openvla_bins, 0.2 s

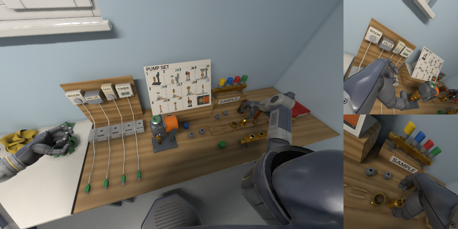R 488 -2 758, 0 66 75, -1 -75 66, 53, tips 15 13 124, 23 81 126, 6 80 126, -10 40 67, -21 39 60. L -375 91 437, 90 -4 43, 33 71 -62, 30, tips 16 -16 107, 16 -78 107, 6 -44 74, -10 -40 66, -22 -39 59. Base. Head -14 49. Camera 709, 0 -66 -75

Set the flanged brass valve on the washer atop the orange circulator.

148 132 141 128 134 135 139 128 128 128 128 128 128 128 128 128 128 128 128 128 128 128 128 128 128 128 128 128 80 128 128 128 128 128 128 128 128 128 128 128 128 128 128 128 128 128 128 128 128
